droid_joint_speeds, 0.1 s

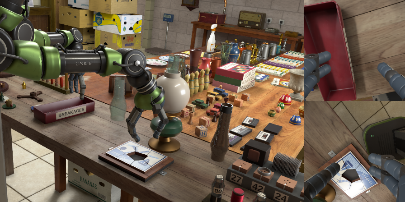R joints 1 -34 122 -9 -49 -165, 315 -236 951, 0 0 -100, -98 20 0, 45, tips 0 -32 145, 12 30 146, -12 30 147. L joints 37 -15 100 34 -109 57, 307 318 898, 2 -1 -100, 0 -100 1, 74, tips 0 46 145, 12 -45 147, -12 -45 147. Torso joints 816. Base. Camera -172 -964 1380, 53 78 -34, 84 -53 9

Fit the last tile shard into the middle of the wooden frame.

[0.02, 0.01, -0.01, 0.01, -0.01, -0.02, 0.64, 0.000, 0.000, 0.000, 0.000, 0.000, 0.000, 0.000, 0.000, 0.000, 0.98, -0.14, 0.10, 0.13, 0.28, 0.38, 0.41, 0.000, 0.000, 0.000, 0.000, 0.000, 0.000, 0.000, 0.000, 0.000, 0.000, 0.000, 0.000, 0.00]
